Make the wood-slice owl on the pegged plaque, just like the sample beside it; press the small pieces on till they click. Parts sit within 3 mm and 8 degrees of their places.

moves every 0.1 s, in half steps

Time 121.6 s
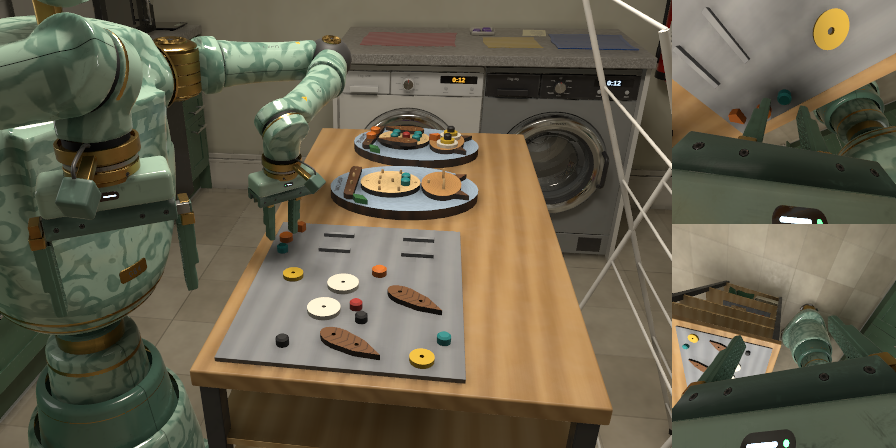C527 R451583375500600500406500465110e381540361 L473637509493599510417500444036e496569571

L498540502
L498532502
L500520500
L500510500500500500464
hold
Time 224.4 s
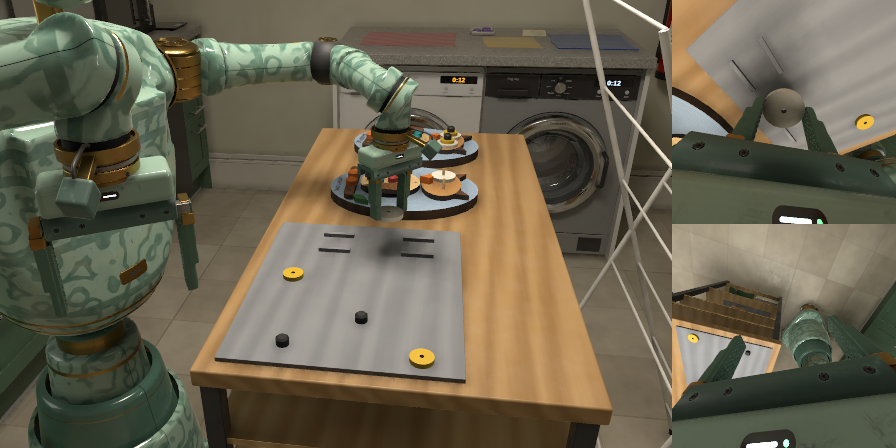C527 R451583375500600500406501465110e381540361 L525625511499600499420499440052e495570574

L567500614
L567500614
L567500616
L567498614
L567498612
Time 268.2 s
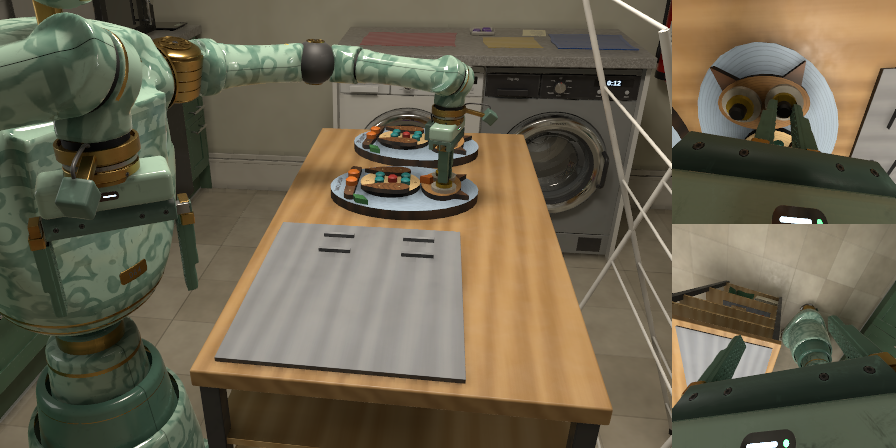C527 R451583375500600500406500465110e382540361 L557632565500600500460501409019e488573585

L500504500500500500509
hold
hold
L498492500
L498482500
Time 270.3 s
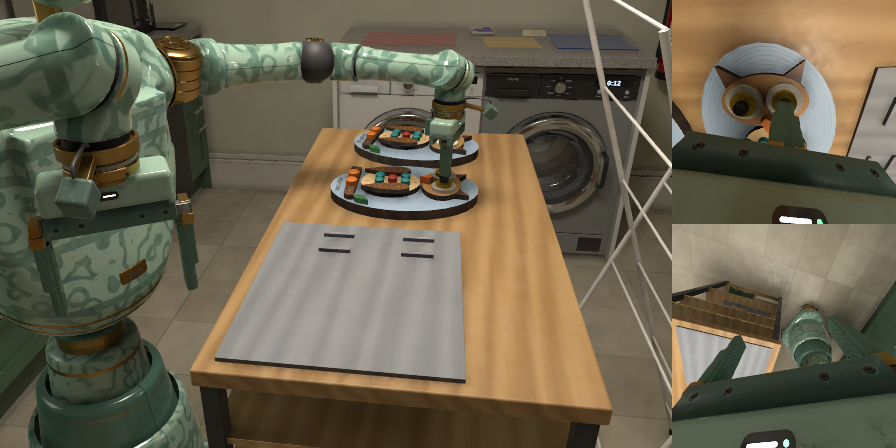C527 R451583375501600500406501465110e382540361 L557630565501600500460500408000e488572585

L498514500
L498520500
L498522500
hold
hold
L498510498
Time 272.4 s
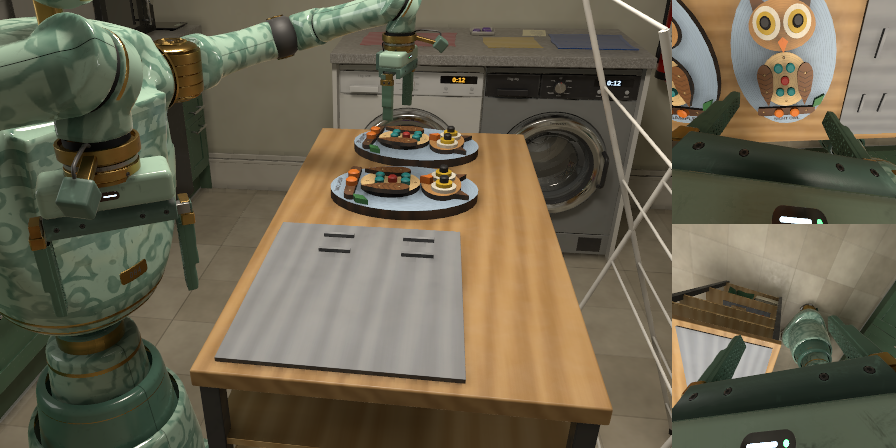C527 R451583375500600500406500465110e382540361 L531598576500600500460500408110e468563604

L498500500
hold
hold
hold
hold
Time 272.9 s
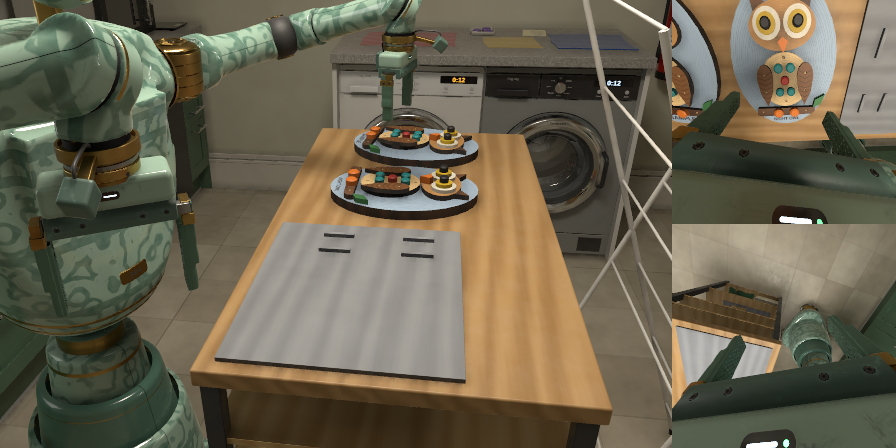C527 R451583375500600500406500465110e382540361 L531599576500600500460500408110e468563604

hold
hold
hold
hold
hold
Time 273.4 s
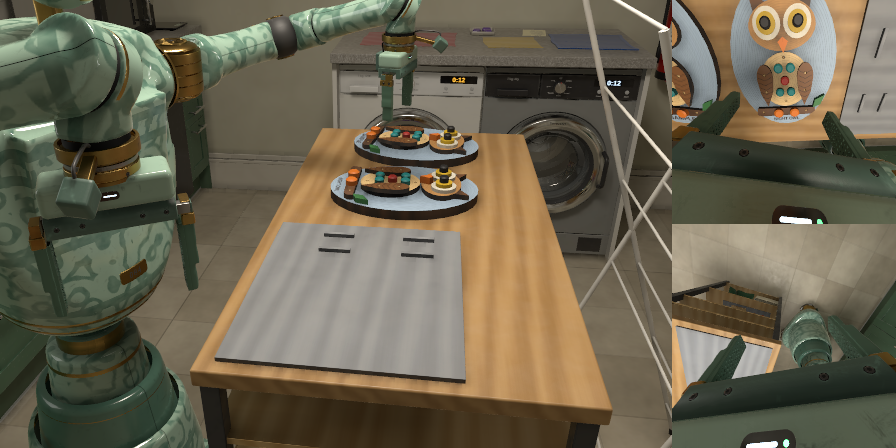C527 R451583375500600500406500465110e382540361 L531599576500600500460500408110e468563604

done
